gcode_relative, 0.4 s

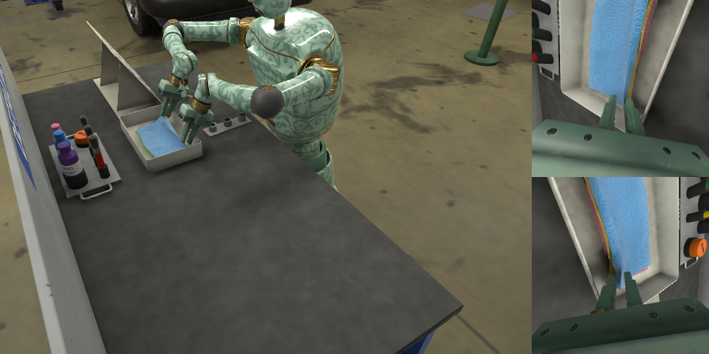R 561 -130 60, 51 0 -86, 86 -1 51, 16. L 563 71 59, 49 1 -87, -87 1 -49, 16. Base. Camera 956 1207 885, -41 -64 -65, -85 53 0

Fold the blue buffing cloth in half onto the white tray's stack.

T1 G91 G1 X-15.8 Y-0.2 Z42.5 A0.0 B2.1 C0.0 S15.9
T2 G91 G1 X-14.7 Y0.2 Z42.9 A-0.2 B2.0 C0.2 S15.8
